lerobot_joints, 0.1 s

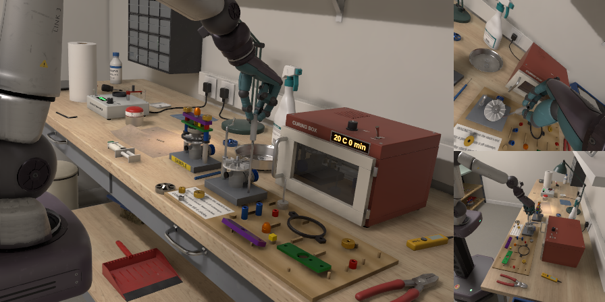R joints -13 12 -5 99 -13 34 23, 571 70 213, 0 1 -100, 100 -9 0, 5, tips 15 36 124, 24 55 125, 6 56 125, -10 42 56, -22 41 51. Torso joints 666. Base. Camera -97 -702 456, 58 75 -31, 80 -59 7
{"j1.pos": -13.4, "j2.pos": 12.0, "j3.pos": -4.9, "j4.pos": 98.5, "j5.pos": -13.0, "j6.pos": 34.0, "j7.pos": 22.9, "grip.pos": 5, "thumb_x.pos": 15.4, "thumb_y.pos": 35.7, "thumb_z.pos": 123.8, "index_x.pos": 24.1, "index_y.pos": 54.9, "index_z.pos": 125.0, "middle_x.pos": 6.2, "middle_y.pos": 55.6, "middle_z.pos": 124.8, "ring_x.pos": -10.4, "ring_y.pos": 42.0, "ring_z.pos": 56.2, "little_x.pos": -21.9, "little_y.pos": 41.5, "little_z.pos": 50.9, "t1.pos": 665.7, "forward.pos": 0.0, "left.pos": 0.0, "turn_left.pos": 0.0}

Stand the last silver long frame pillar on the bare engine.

{"j1.pos": -13.6, "j2.pos": 13.1, "j3.pos": -5.3, "j4.pos": 100.5, "j5.pos": -13.7, "j6.pos": 31.0, "j7.pos": 24.0, "grip.pos": 0, "thumb_x.pos": 14.9, "thumb_y.pos": 44.6, "thumb_z.pos": 120.9, "index_x.pos": 22.9, "index_y.pos": 50.5, "index_z.pos": 124.2, "middle_x.pos": 6.0, "middle_y.pos": 50.5, "middle_z.pos": 122.3, "ring_x.pos": -10.6, "ring_y.pos": 42.2, "ring_z.pos": 56.0, "little_x.pos": -21.3, "little_y.pos": 41.1, "little_z.pos": 51.5, "t1.pos": 665.6, "forward.pos": 0.0, "left.pos": -0.1, "turn_left.pos": 0.0}
